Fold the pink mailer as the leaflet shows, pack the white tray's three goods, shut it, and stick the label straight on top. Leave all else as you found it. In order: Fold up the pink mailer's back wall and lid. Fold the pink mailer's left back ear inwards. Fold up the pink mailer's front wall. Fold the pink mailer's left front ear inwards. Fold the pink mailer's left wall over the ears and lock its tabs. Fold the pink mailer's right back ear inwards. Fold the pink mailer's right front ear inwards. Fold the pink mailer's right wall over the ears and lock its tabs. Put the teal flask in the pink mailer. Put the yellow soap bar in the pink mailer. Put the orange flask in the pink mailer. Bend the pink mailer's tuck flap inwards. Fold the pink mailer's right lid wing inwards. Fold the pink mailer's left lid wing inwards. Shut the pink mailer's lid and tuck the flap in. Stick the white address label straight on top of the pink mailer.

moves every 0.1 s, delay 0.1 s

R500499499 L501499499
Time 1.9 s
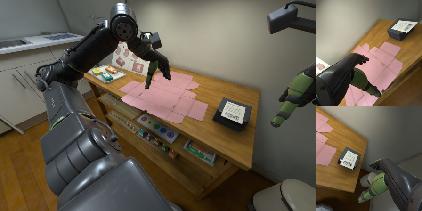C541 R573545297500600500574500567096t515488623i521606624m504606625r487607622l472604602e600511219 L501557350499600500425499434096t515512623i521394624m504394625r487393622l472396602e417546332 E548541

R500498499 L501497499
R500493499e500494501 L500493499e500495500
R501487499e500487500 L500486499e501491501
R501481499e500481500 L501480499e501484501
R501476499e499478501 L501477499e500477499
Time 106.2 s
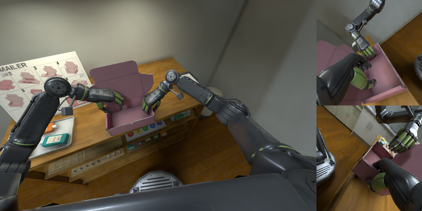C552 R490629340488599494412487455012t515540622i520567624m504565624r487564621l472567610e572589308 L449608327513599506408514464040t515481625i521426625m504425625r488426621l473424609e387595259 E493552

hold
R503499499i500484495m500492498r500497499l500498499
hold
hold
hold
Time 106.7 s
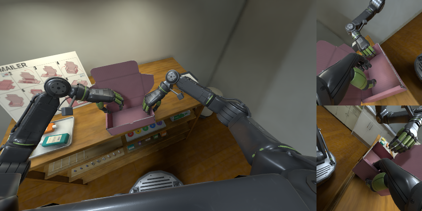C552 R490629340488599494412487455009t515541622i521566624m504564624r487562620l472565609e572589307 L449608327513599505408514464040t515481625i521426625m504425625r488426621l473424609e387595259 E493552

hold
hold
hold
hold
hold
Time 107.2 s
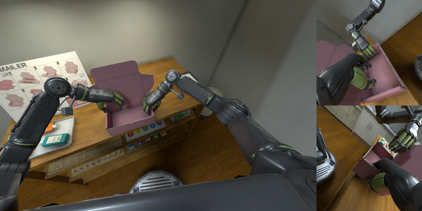C552 R490629340488599494412487455006t515542621i521564624m504562624r487561620l472565609e572589307 L449608327513599505408514464040t515481625i521426625m504425625r488426621l473424609e387595259 E493552

R501502499
R501505499t503518493i499486496m501494498l500499500
R501508499
R501510499
R500511499t503518492i500485495m500493498l500498500
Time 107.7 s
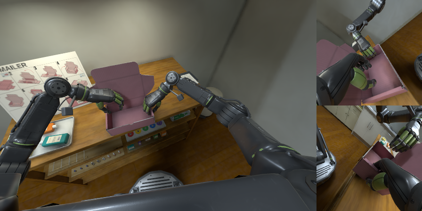C552 R491631340488599494412487455004t515543622i521563624m504562624r487561620l472564609e572590307 L449608327513599505408514464040t515481625i521426625m504425625r488426621l473424609e387595259 E493552

R500510499
R501512499
R501514499 L500500500
R500514499499500499500t503522489i499487496m500494498
hold
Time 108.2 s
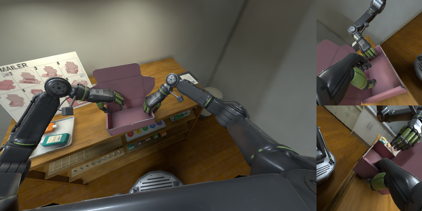C552 R490633341486599495412485455003t516544621i521563624m504561624r487561620l472562609e571591307 L449608328513599506408514464040t515481625i521426625m504425625r488426621l473424609e387595260 E493552

hold
R500513498
R500512498
R500508498
R500504497
R499501498
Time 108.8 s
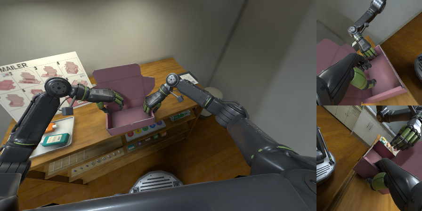C552 R490633341486599494412485455003t516546621i521564625m504562624r487561620l472562609e571591307 L449608328513599506408514464040t515481625i521426625m504425625r488426621l473424609e387595260 E493552

R499498499
R498498505500501499500
R497498512500503500500
R495498521501505500500
R494498526501506500500
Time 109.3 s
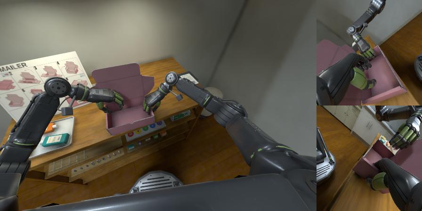C552 R490633343487599494411486457003t516545621i521565625m504563625r487562620l472562609e570590308 L449608327513599505408514464040t515481625i521426625m504425625r488426621l473424609e387595259 E493552

R494498526500506500500
R495499521500506500500t502516493i499489497m501494498
R498498513t501505498i500496499m500498499r500499500
Rt500499500i500501500m500501500r500501500l500501500
Rt500497500i500503500m500503500r500503500l500503500
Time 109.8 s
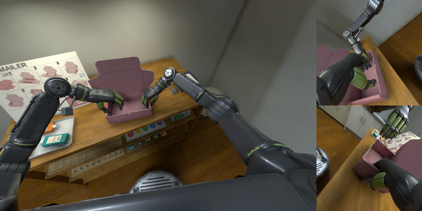C552 R487633355487599495407486465005t516544622i521565625m504564625r487562621l472562609e561587311 L449608327513599505408514464040t515481625i521426625m504425625r488426621l473424609e388595259 E493552

Rt500496500i500505500m500505500r500505500l500506500
Rt500481502i500511500m500510500r500510501l500511500
Rt500481502i500508500m500507500r500507501
Ri500501500m500503500
Rt500493501
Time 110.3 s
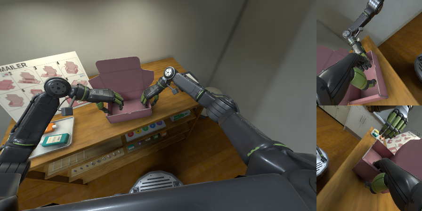C552 R487633355487599495407486466030t516529623i521575625m504573625r487572621l472573609e562587311 L449608327513599505408514464040t515481625i521426625m504425625r488426621l473424609e387595259 E493552

hold
hold
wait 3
R500498499 L499499498500499500500t500505500i500494500m500494500r500494500l500494500
R500493499 L491498492500494501500t500513500i500486500m500487500r500486500l500489500
R501486499e504493503 L480496485500488503500
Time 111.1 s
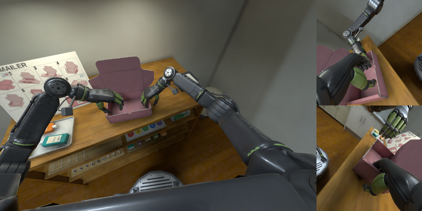C552 R487633355487599495407486466036t515522624i521573625m504573625r487572622l472574609e562587311 L448608327513599506409514462046t515484625i521423625m504422625r488422621l472420610e386594257 E493552

R501477499e506489504 L468495479500482504500l501495500
R502469498r500498500l500498500 L460496475499477504500r500498500
R508461497t500507499i500497500m500498500 L455496474499475504500l500498499e475475447
R514457497499501501500t500503500m500497500 L453496474499474505500e478469446
R519464501496506503500t500508498i500496499 L455496478500475506500e486475452
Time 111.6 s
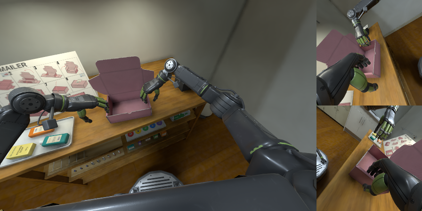C552 R489617354487599495407486466031t515525624i521571625m504572625r487570622l472573609e568580313 L427606315503600508429508430066t515494625i521412625m504413625r488412621l473412610e373583231 E493552

R520476505492512505500t500499501i500499500 L456498481500476506500e496490459
R521484510487520509500t500504500i500497500m500499500 L454502485499476505500l499496499e505506466
R521487512482527512500t500496501i500501501 L452507487499475505500
R522490513479532513500i500501500 L450513487499474505500
R522492514477535514500 L448518487499473505500
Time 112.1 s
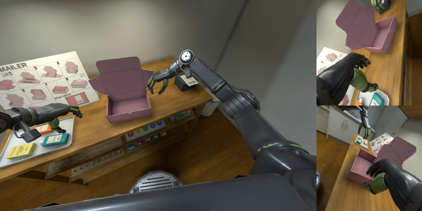C552 R498606358472594483404471497026t515528624i521568625m504569625r487570622l472572609e577581310 L404607308491599506463503407067t515494625i521412625m504413625r488412621l473411609e374583216 E493552

R520493513479533514500 L450521488499473506500
R519493513480531513500t499500500r500498500l500497500 L452522489498475506500
R517492513482528511500t500505499i500498500m500499500e524506483 L461520492499479504500
R516491514483526510500t500502500m500498500 L470516494499484503500
R515491516483526510500t500505499i500498500 L483510496499491502500
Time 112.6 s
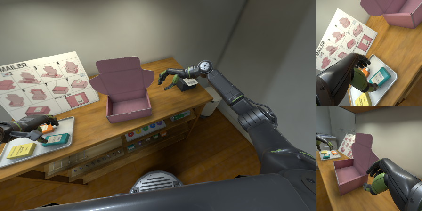C552 R507601366436573477435463566027t515527624i521568625m504569625r487569622l472570609e594589298 L376618302481598498512501401067t515494625i521412625m504413625r488412621l473410609e381592207 E493552

R515491517483527511500t500499500
R514492517482527512500 L501500499500499501500
R513492517482528512500t500498501
R512492517483527511500
R510492516485524510500
